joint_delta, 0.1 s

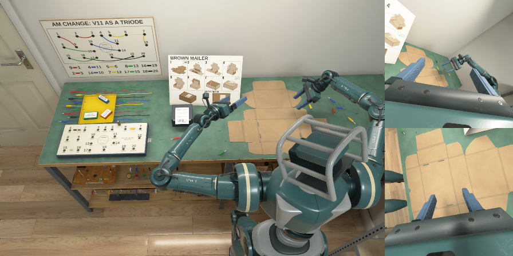R joints 107 30 -124 62 -34 67 -75, 592 -158 169, -1 50 -86, 100 0 -1, 63. L joints 47 79 -40 121 -53 19 0, 487 201 338, 63 -77 -7, -57 -53 63, 110. Torso joints 383. Base. Camera -374 396 1360, 57 1 -82, -2 -100 -2

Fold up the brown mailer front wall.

R500500500500500500500500 L546411446485390598477500 B500500500
